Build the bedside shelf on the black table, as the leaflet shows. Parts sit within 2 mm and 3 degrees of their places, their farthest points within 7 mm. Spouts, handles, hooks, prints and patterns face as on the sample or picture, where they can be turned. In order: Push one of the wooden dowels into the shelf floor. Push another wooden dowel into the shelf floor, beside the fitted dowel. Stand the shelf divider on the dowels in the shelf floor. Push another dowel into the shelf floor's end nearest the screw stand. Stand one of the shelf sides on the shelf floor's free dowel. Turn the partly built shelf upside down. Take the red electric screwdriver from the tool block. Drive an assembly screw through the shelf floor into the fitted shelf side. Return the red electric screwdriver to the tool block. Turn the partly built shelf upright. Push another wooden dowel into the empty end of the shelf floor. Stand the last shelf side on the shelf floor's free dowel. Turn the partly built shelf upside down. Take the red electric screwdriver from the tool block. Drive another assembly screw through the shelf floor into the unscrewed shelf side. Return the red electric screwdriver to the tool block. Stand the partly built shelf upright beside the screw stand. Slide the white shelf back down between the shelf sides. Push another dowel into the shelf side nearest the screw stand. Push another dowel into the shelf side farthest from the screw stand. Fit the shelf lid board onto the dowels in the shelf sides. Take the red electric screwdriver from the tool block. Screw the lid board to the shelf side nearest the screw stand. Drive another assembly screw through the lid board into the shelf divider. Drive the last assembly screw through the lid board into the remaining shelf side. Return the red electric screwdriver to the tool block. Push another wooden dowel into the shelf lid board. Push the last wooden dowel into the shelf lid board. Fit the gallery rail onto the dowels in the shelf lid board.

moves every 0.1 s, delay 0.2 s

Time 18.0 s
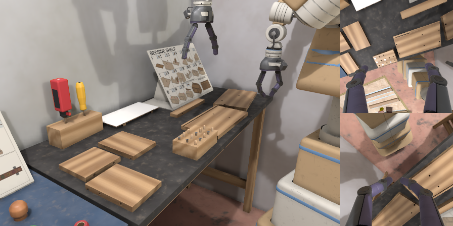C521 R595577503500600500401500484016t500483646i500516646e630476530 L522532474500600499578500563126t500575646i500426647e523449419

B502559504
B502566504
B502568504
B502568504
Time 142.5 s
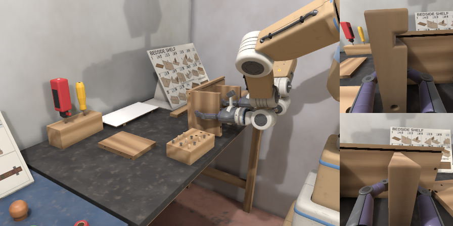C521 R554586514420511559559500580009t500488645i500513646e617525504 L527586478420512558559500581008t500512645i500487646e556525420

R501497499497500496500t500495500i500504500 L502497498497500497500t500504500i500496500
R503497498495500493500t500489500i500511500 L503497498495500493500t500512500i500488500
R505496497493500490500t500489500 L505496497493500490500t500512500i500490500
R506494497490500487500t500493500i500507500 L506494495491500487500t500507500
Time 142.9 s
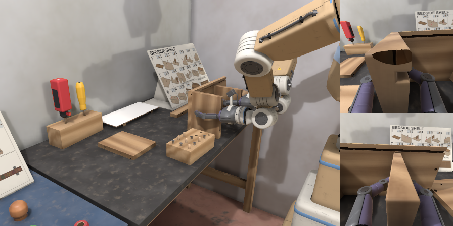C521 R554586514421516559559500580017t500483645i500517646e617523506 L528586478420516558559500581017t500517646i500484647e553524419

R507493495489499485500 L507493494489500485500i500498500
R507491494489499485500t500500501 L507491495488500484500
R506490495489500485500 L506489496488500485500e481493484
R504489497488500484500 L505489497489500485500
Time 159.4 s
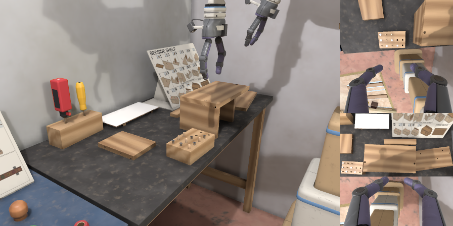C521 R573526499470593522559500581034t500474646i500525646e621443524 L530541440501600499559500581062t500540646i500461646e526452391

B501502496
B503508487
B506516475
B509523463
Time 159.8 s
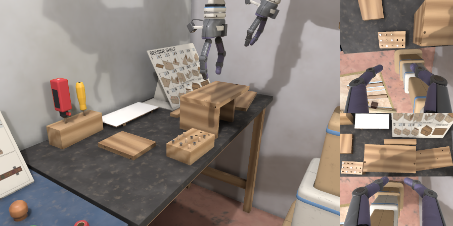C521 R574525500470593522560500580034t500474646i500525646e622443524 L530541440501600499560500580062t500540646i500461646e525452392

B513529451
B516536441
L500498499 B518541434
B520544428
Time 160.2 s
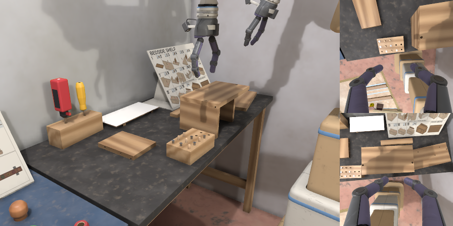C521 R574526502473593526571500571034t500474646i500525646e625443519 L522541449501600499570500571062t500540646i500461646e511452402

B522547422
B522548419
B522548419
B522548421
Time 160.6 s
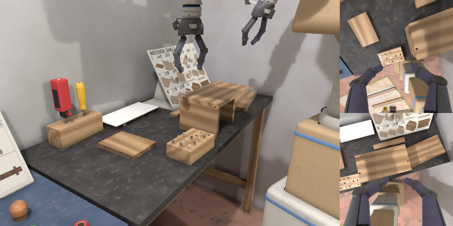C521 R574525505479593531583500556034t500474646i500525646e628443511 L513541463501600498582500557062t500540646i500461646e491452421

B521546425
B519542432
B517538438
B514531448
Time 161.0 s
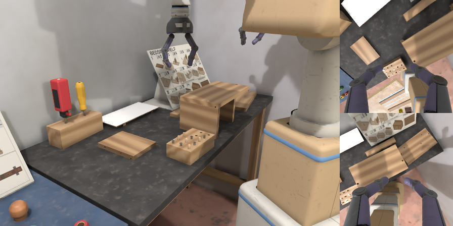C521 R575526508486593535593500536034t500474646i500525646e629443502 L507541481501600498593500537062t500540646i500461646e476452445

B511526457
B508519468
B504511481
hold
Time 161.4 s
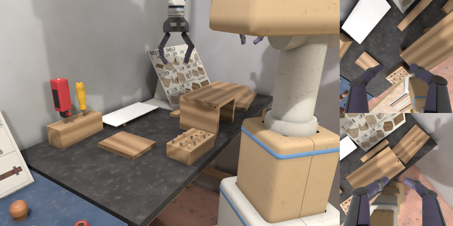C521 R576526510491593536597500522034t500474646i500525646e629443497 L505541493500600498597500523062t500540646i500461646e470452460

hold
hold
hold
hold
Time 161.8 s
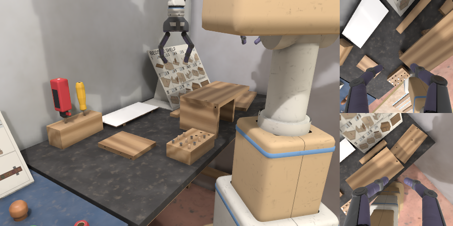C521 R577525510492593537598500520034t500474646i500525646e629443496 L505540494500600498598500520062t500540646i500461646e469452461

L494499497500496500500e496497498
L486498494500490500500e490492494
L474497489500483501500e483489489
L464497485500476501500e475491483
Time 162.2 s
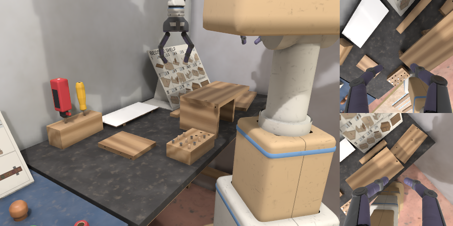C521 R577526510492593537598500520034t500474646i500525646e629443496 L503541494500600498597500524062t500540646i500461646e467450460

L453498482501469500500e468491475
L446498480500464500500e464493469
L444497479500462501500
L444497479500462501500
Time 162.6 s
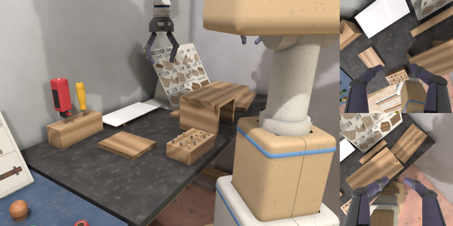C521 R577526510492593537598500520034t500474646i500525646e629443496 L486540488500600499581500559062t500540646i500461646e454446449

L444497479500462501500
L443497480500462501500
L443497480500462501500
L443497479500462501500
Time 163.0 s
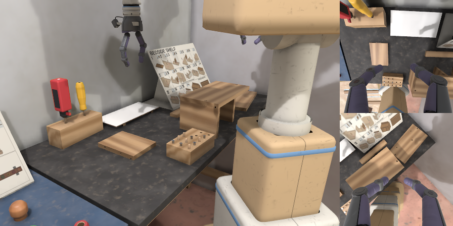C521 R577525510492593537598500520034t500474646i500525646e629443496 L462540480501600499537500593062t500540646i500461646e441448433

L444497479500462501500
L444497479500462501500
L444498479500462501500
L446499480500464501500
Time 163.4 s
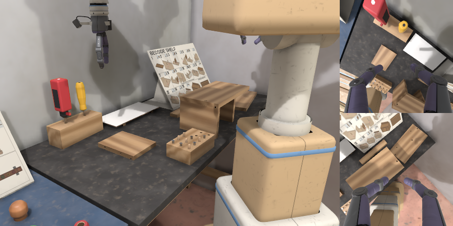C521 R577525510492593537598500520034t500474646i500525646e629443496 L437539471501600500482500598062t500540646i500461646e435450420

L451501482500467501500e500500498
L460502485500473502500e502501504
L471502490500480502500
L483503493500487501500
